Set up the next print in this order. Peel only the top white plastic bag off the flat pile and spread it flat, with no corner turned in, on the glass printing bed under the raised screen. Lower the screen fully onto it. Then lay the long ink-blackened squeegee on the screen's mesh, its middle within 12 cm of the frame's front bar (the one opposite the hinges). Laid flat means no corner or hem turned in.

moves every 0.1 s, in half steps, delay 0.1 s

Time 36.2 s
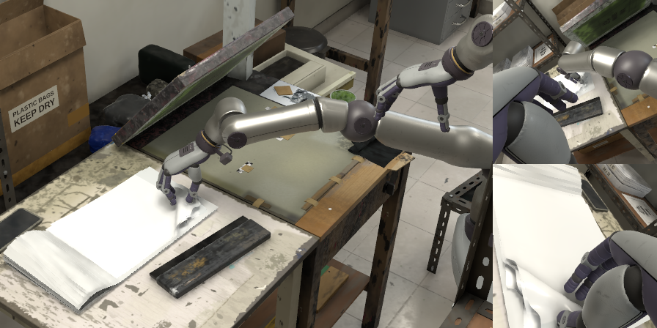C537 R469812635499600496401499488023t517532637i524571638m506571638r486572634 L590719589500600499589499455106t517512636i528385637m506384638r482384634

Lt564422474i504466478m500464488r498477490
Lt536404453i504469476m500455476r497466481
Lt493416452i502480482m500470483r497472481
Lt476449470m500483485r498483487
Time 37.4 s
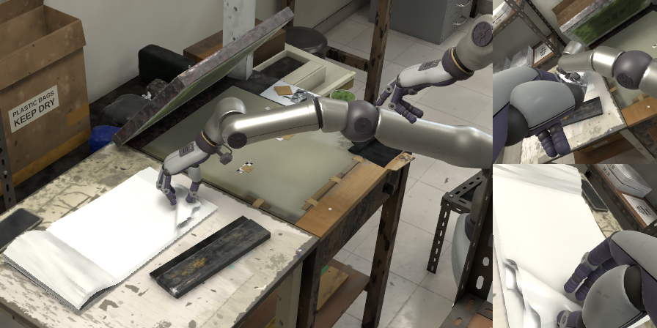C537 R469812635499600496401499488023t517532637i524571638m506571638r486572634 L590719589500600499589499455000t542409603i530373631m505467601r489465604

Lt499504502m500502494r500501492
Rt500498500i500502500m500502500r500502500 L493506500
Rt500492500i501507500m500508500r499508500 L465532504500502504500t500502501
R497498501t500488500i501511500m500511500r499510500 L436560508498504508500t500501499m500500499
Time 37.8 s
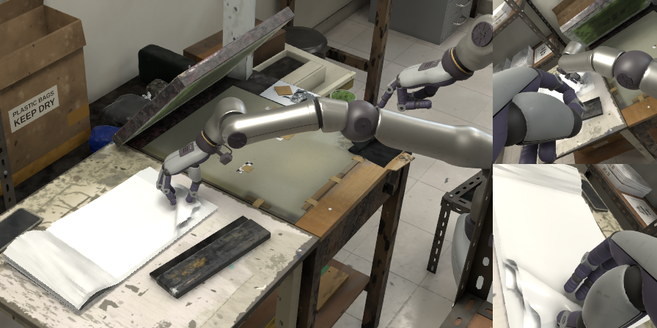C537 R469812635499600496401499488023t517532637i524571638m506572638r486572634 L590719589500600499589499455000t537413604i529376632m506472584r489475577

R496498502r499509500 L424572510497504510500t499500499
R496500502 L424570510498504511500
R496500502501500498500 L424570510498506511500
R496504502 L424572510498506511500
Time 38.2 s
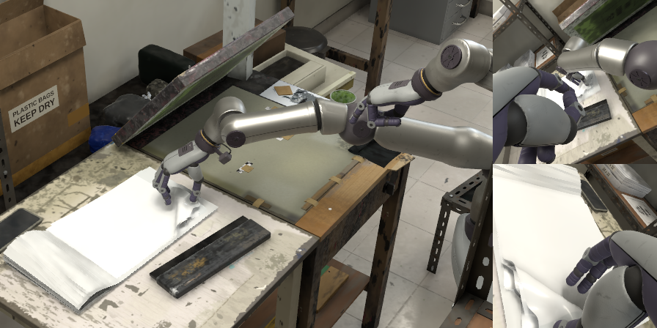C537 R469811635499600496401499488046t517520637i525582638m505582638r485583634 L573735591493600497587504452000t536414604i529376632m506473583r489475577

R497506501 L424572510498504511500
R500508500 L424572510498504511500
R500512500 L423572511498504511500
R500514500 L423572511497504512500
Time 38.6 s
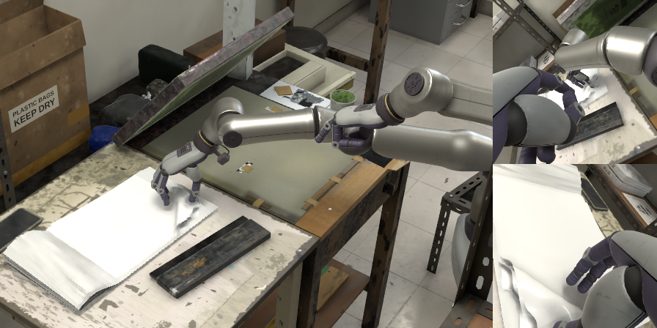C537 R468813635500600497401499488046t517520637i525582638m506582638r485583634 L558749593488599496585509449000t536414604i529376632m505473583r489475577

R500518500 L424570510497506512500
R500516500 L422570509498506511500
R500518500 L422572509498504511500
R500516500 L431564509499504509500
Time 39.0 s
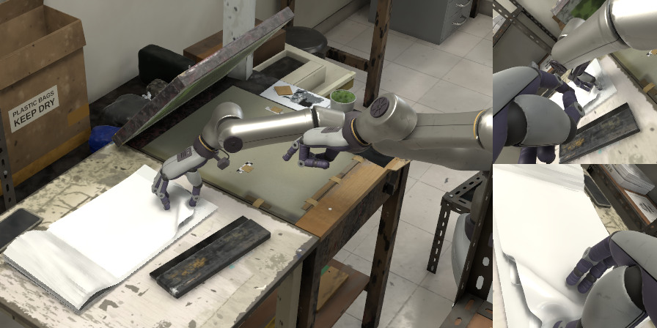C537 R468816635500600497401499488046t517520637i525582638m505582638r485583634 L539766595479598494582514445000t536414604i529376632m506473583r489475577

R503512499m500501500 L459540506499504506500
Rm500501500 L485512502
Rt500501500
Rm500501500
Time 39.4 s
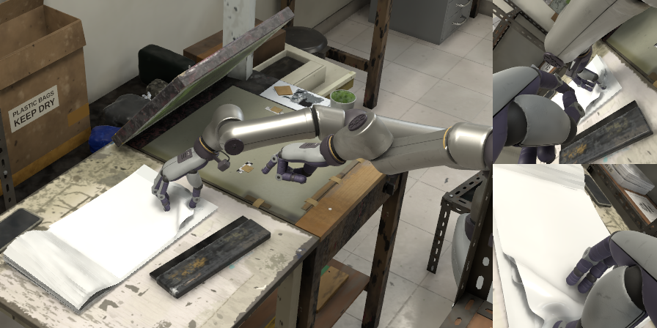C537 R468817636499600497401499488046t517520637i525582638m506583638r485583634 L532773596476597494581516443000t536414604i529376632m506473583r489475577

hold
Rt499500500 L498500499
hold
R502510501 L485520509498500503500
R506510501 L466552526495502509500
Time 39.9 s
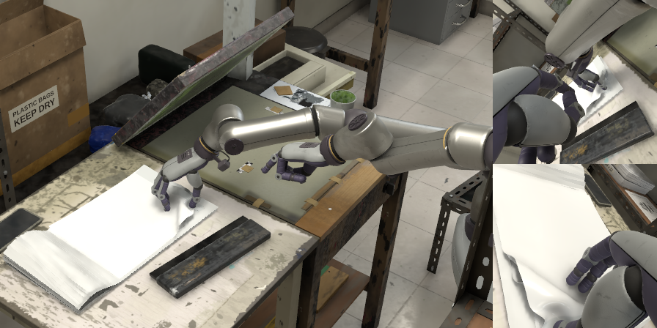C537 R468817635499600497401499488046t517521637i525582638m505583638r485583634 L531773596475597494581517443000t536414604i529376632m506473583r489475577

R511510502 L452576536491504511500
R512510503t500499500 L448580539490506513500
R512510503 L447578538492506514500
R512510503t500498500 L448574539494506513500
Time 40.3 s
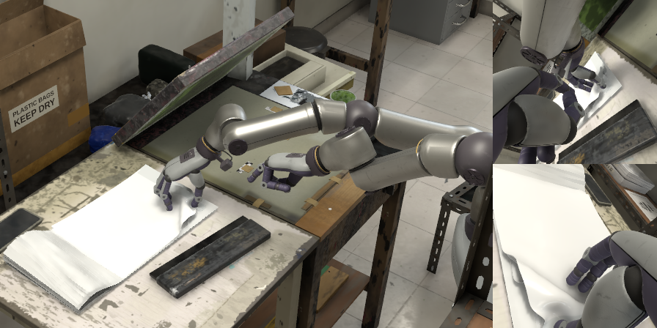C537 R470817636499600497401499489045t516521637i525582638m506583638r485583634 L522786603468594489578519440000t536414604i529376632m505473583r489475577

R513510501m500500501 L452572541497504510500
R513510501 L458566542497502505500
R512510500 L461558542498502503500
Rt500498501m500499501 L462556543
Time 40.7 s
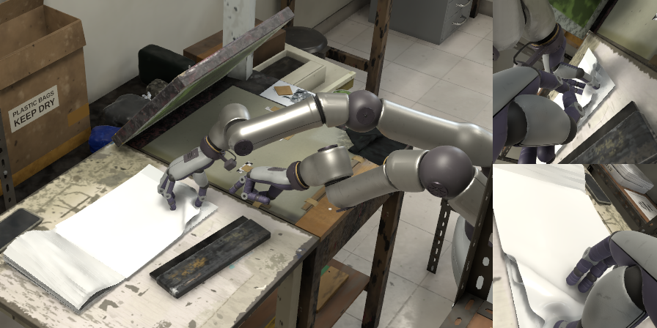C537 R472817637499600497401499488046t516520636i525582638m506583638r485583634 L512801611462591486575522437000t536414604i529376632m505473583r489475577

L462554543
L464552544
L473538533
Rt500499500m500501500 L489518514
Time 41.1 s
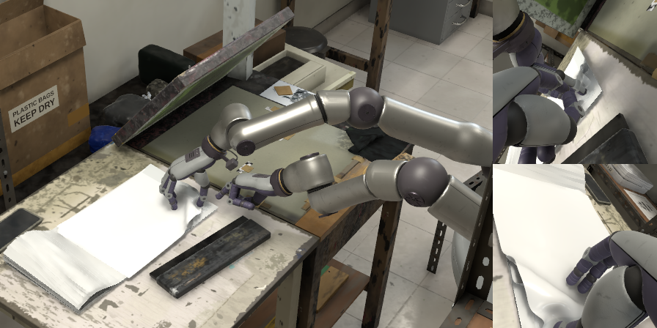C537 R472817637499600497401498489046t516520637i525582638m506582638r485583634 L503815621462591486574521437000t536414604i529376632m505473583r489475577

hold
hold
hold
Rm500501500
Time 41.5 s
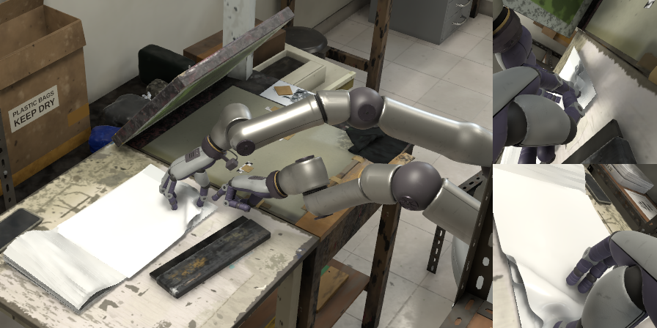C537 R473817637499600497401499489046t516520637i525582638m505583638r485583634 L503816622461591486574522437000t536414604i529376632m505473583r489475577

hold
hold
Rt501499500
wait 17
Rm500500501
hold
hold
hold
L496514507
Rt500501500 L492528514
Rt500501500m500501501 L489530514
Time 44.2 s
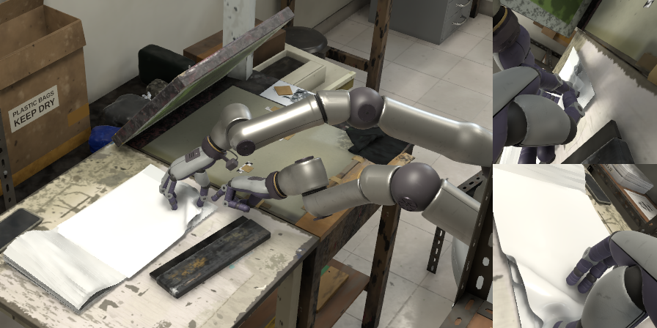C537 R473817637499600497401498488046t517520637i525582638m506582638r485583634 L502818623461591486574522437000t536414604i529376632m506473583r489475577

L487524513
L487516511
Rm500502500 L490512508
L495510504
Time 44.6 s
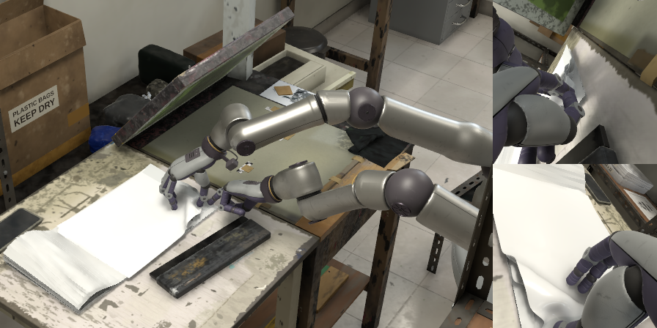C537 R473817637499600497401498489046t517520637i525582638m506582638r485583634 L500822626461591486574522437000t536414604i529376632m506473583r489475577

L499508502
L500506500
L500506500
Rt500499500
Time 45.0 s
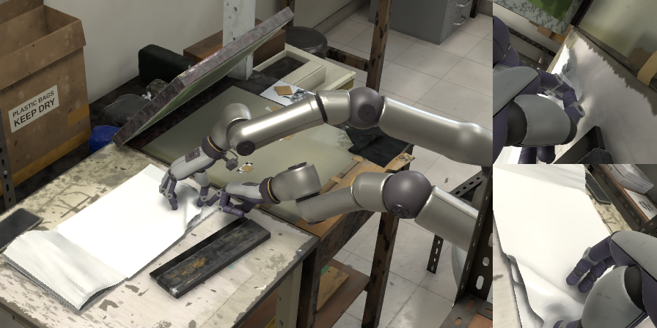C537 R473817637499600497401499489046t516521637i525582638m506583638r485583634 L499824626461591486574523437000t536414604i529375632m506473583r489475577

Li500501501
hold
Rm500501501
hold
Rt500502501i500496500m500498501r500496500
R498510499t500508500i499491499m500493500r501491499 L501506498
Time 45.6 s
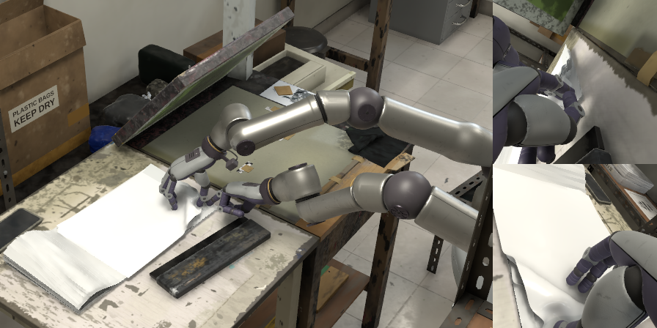C537 R473817637499600497401499489045t516521637i525582638m506582638r485583634 L499824626461591487574523437000t536414604i529375633m505473583r489475577

R496510500t500512500i499489500m500488500r501488499
R496512500i499495500m500495500r501494500 L501506498
R495512497499500502500t500499500i500496500m500495500r500496500
R495512497t501504499i500496499r500495500
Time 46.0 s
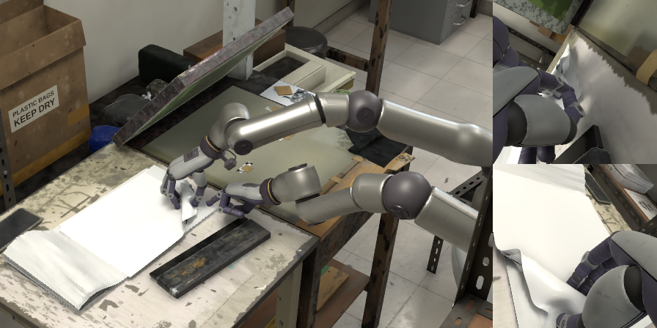C537 R472817637499600497401499489026t516530637i524572638m506573638r486573634 L499824626461591487574523437000t536414604i530374632m506473583r489475577

R497512498t502514496i499490497m500495498r501494500 Li500503501
R497510498t503524493i499487496m500493498
R494510499t502518495i499491497 Li500504501
R494508499499500502500t500506498i500495499m500498500r500498500
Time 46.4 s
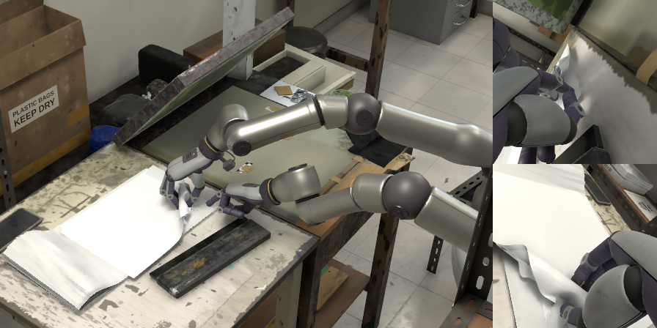C537 R470817636498600496401498489004t518544633i524563635m506566636r487567634 L499824626461591487574523437000t536414604i530374632m505473583r489475577

R496508500t500501500i500498500r500497500 Li500504502
Rt499498501i500499501m500500501 Li500505502
R498508499t499496502i500500501m500501501r500497500
Rt499495502i500501501
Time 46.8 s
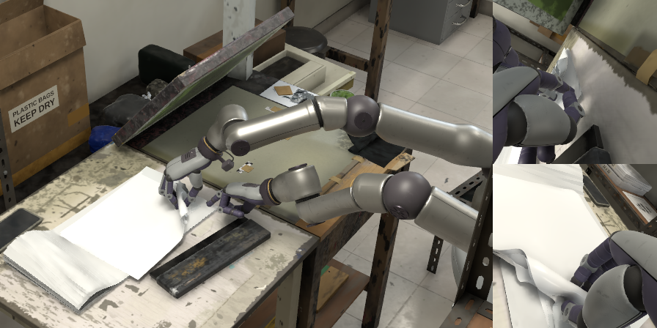C537 R470817637497600496401497489005t518543633i523563636m506566636r487565634 L499824626461591487574523437000t536414604i529375632m505473583r489475577

R501508498t499495502m500501501r500498500
Rt499495502i500502501r500498500 Li500504502
Li500505502
Rt499494502i500502501
Rt499495501m500501501r500498499 Li500504502
Rt499496501
Rm500500501
Rr500499500
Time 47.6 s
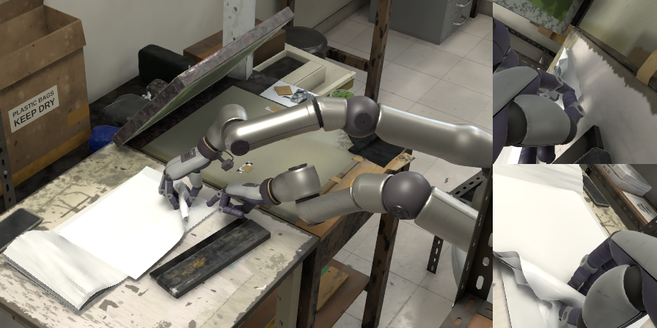C537 R469817636497600496401497489012t517537636i524565638m506566637r487561634 L499824626460591487574523437000t536414604i529376633m505473583r489475577

L501502498
Ri500499500 L500496500
L496492500
L485490498
L474494496i500500499
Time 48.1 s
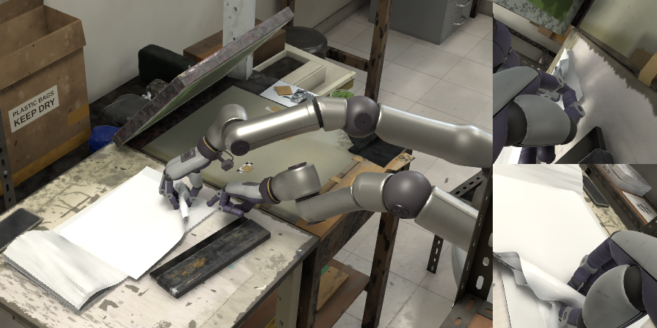C537 R469817636497600496401497489011t517537636i524565638m505565637r487561634 L499823626461591486574522437000t536414604i529379634m506473583r489475577

L470498496i500497499
L474502496
L482504499i500498499
L491508499i500499499
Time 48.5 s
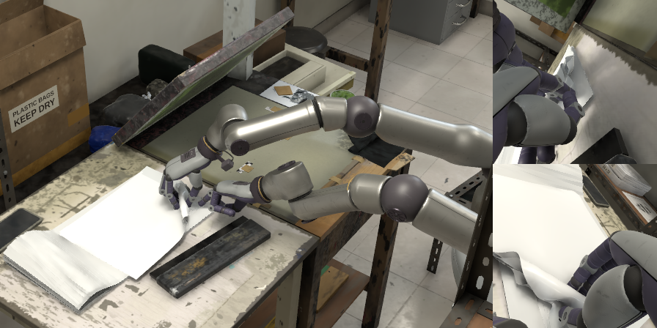C537 R469817636497600496401497489011t517537636i524564638m505565637r487561634 L493822625461591486574522437000t536414604i529377633m505473583r489475577

L498510499
L502510497498500499500
L505510496498500496500
L504510498
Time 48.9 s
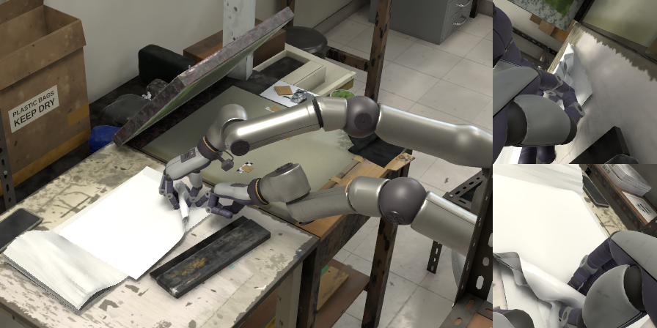C537 R469817636497600496401497489011t517537636i524564638m506565637r487561634 L493824625461591486574522437000t536414604i530374632m505473583r489475577

L503510499497500498500
hold
hold
Rt500499501i500498500m500500501 Li500503502
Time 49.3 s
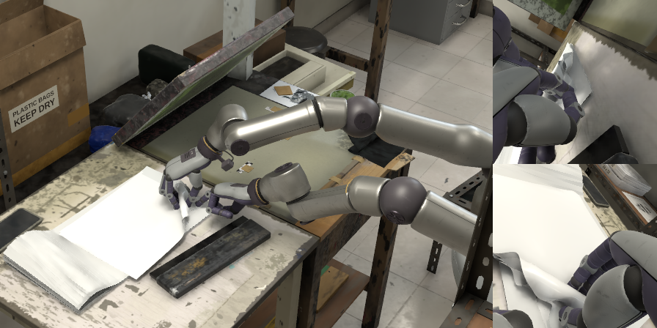C537 R469817636497600496401497489011t517537636i524564638m505565637r487561634 L493824625461591486574521437000t536414604i530373631m505473583r489475577

hold
Li500505503
hold
Rm500501500 Li499506503
hold
Li499506502
Li499507502
Li499506502
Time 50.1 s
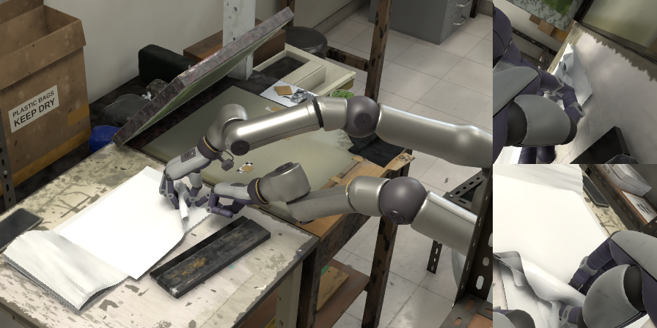C537 R470817636497600496401497489009t517538636i523563638m505565637r487561634 L493824625461591486574522436000t536414604i530374632m506473583r489475577

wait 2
R501504498500498500500
R500500500501498503500 Li499507503
R500494500500500504500
R499492502
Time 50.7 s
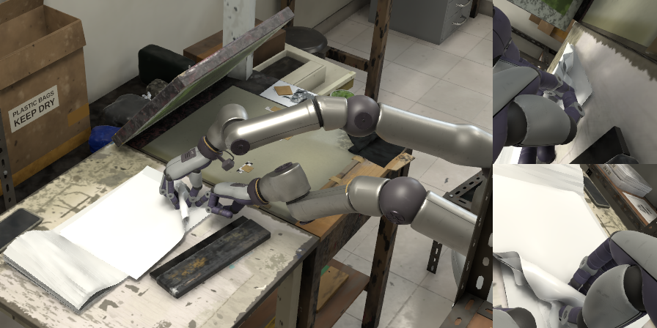C537 R470817636497600496401496488010t517538636i523563638m505565637r487561634 L493824625461591486574522437000t536414604i530374632m505473583r489475577

L509512496i499507503
R500498500 L514512497i499508503
L515512498
L517512499
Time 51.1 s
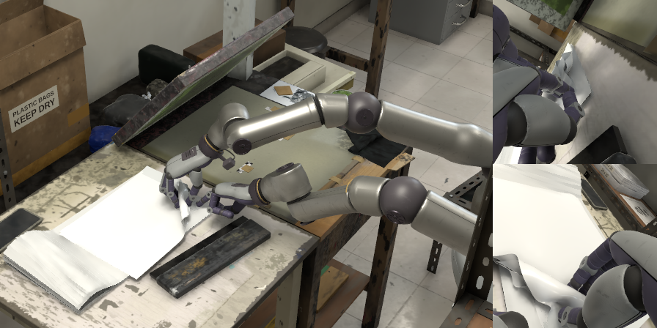C537 R470816637496600496401495488012t517536637i523563638m506565638r487561634 L494824625461591486574522437000t536414604i530375632m505473583r489475577

L519512500i499508503
L521512501
L521512501
L519512500
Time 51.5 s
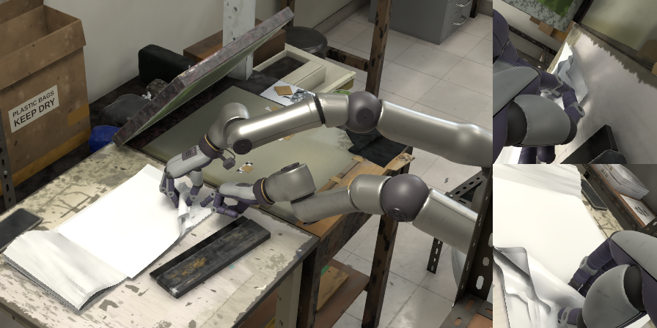C537 R470816637496600496401495488012t517535637i523563638m505565638r487561634 L496823625461591486574522437000t536414604i529375632m506473583r489475577

Li499508503
hold
hold
hold
hold
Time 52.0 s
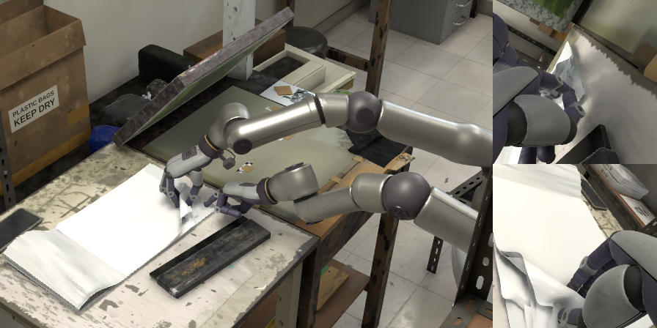C537 R470816637495600496401495488012t517535637i523563638m506565638r487561634 L498823625461591486574522437000t536414604i529376633m505473583r489475577

L510512499
L516512500
L518512501
L519512500
L519512500496500495500
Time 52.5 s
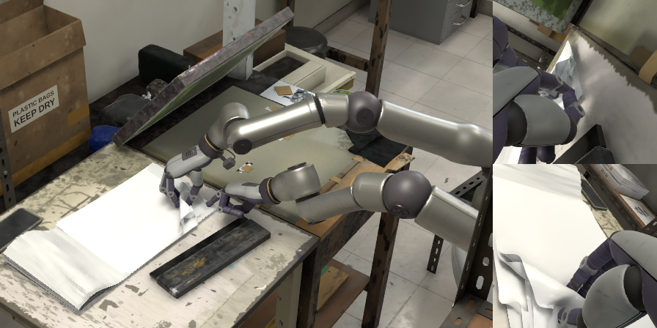C537 R470816637495600496401495488012t517535637i523563638m505565638r487561634 L499823626461591486574522437000t536414604i529376633m505473583r489475577

L518512501
L513512501
hold
hold
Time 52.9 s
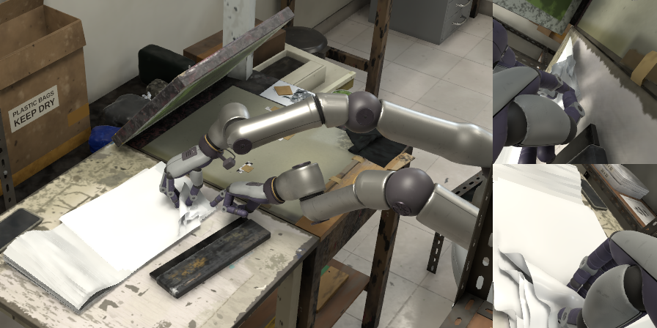C537 R470816637496600496401495488012t517535637i523563638m505565638r487561634 L502823626461591485575522437000t536414604i529376633m505473583r489475577

hold
Rt500504500i500498500m500497500
Rt500506500i499489496m500490496
Ri499490496m500490496
Rm500491496
Ri500496498
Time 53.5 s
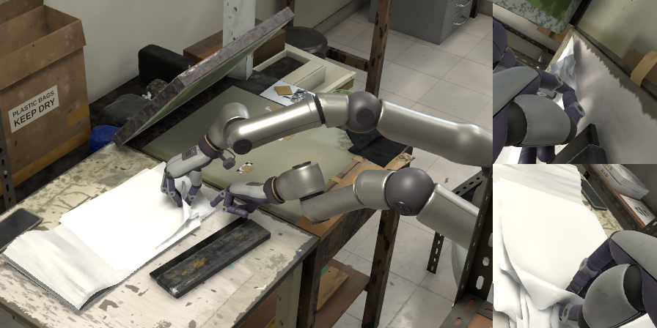C537 R470816637495600496401495488001t517539637i523555636m506557635r487561634 L502823626461591485575522437000t536414604i529376633m506473583r489475577

Ri500495497
hold
Ri500495497 L505514499i499508503
Ri500495497
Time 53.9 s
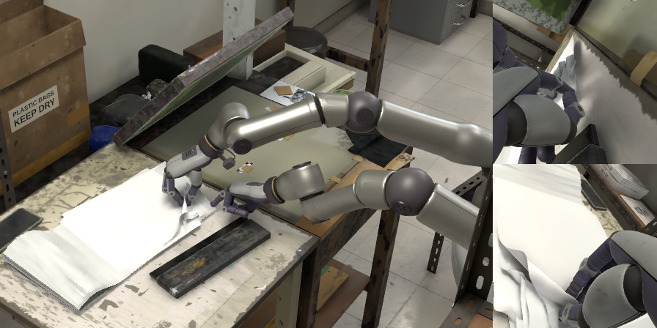C537 R470816637495600496401495488000t517538638i523553634m505554633r487561634 L502823626461591485575522437000t536414604i529376633m505473583r489475577

Ri500494497
Ri500494497
Ri500494497
hold
R498498499 Li499507504
R498492499i500495497
R500486500
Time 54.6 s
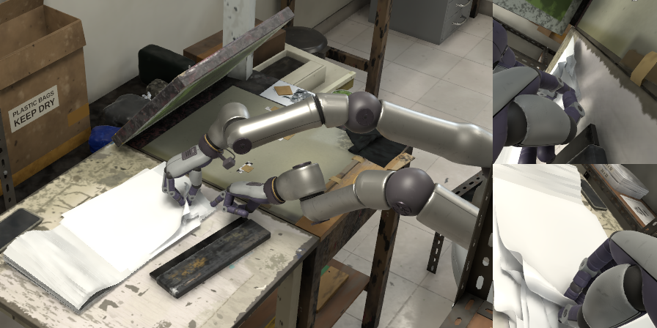C537 R469815636496600496401495488000t517537638i523551633m505554633r487561634 L502823626461591486575522437000t536414604i529376634m505473583r489475577

R499478502i500495497
R500476500i500495497 Li499507502
R500476500
R500476500i500495497 Li499506502
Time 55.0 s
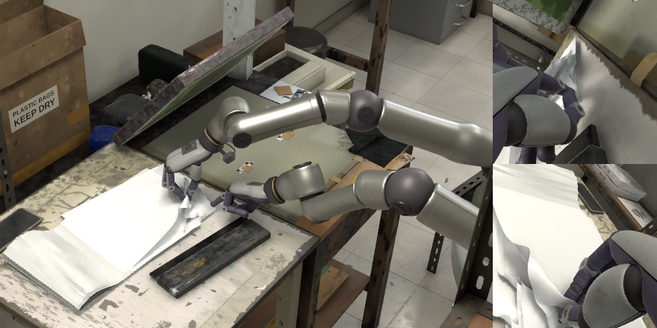C537 R470810637495600496401495488000t517536638i522551632m505554633r487561634 L502823626461591486575522437000t536414604i529376633m506473583r489475577

R500486500i500495496 Li499507502
Li499506502
Ri500494496
Li499507502
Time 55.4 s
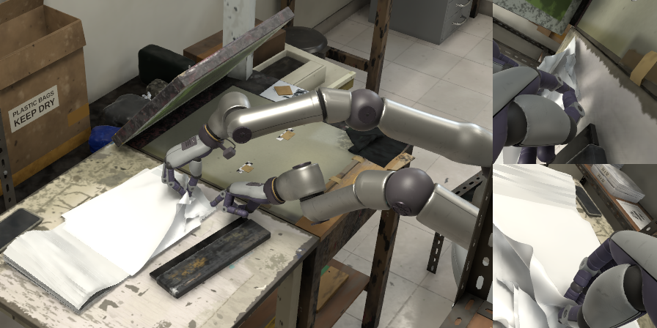C537 R470808636495600496401495488000t516536638i522550630m506554633r487561634 L502823626461591486575522437000t536414604i529375632m505473583r489475577

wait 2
Li499509503
L505508499i499507503
L505492496498502499500
L507474488500502500500
L515466460502500501500
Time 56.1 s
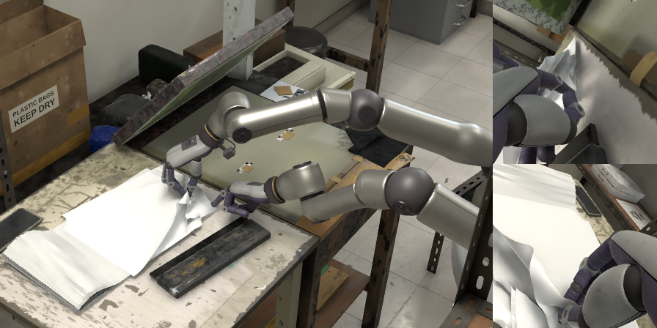C537 R470808637495600496401495488000t516536638i522550630m505554633r487561634 L502822625461591486574522437000t536414604i529381634m505473583r489475577

R501498505 L527468432i500496499
R518498532500498500500 L534474418i501494498
R536498564498498499500 L535472416
R545496579498498499500 L529466414
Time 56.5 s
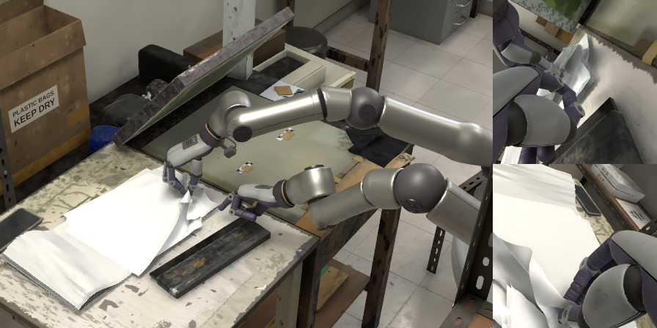C537 R472808641496600496401495487000t516536638i522550630m506554633r487561634 L508815611460591487574523437000t536414604i529378633m505473583r489475577

R545498579498496499500 L522456410
R545498579499496497500 L518448408
R541500574498496496500 L514448415
R527498547 L509466447
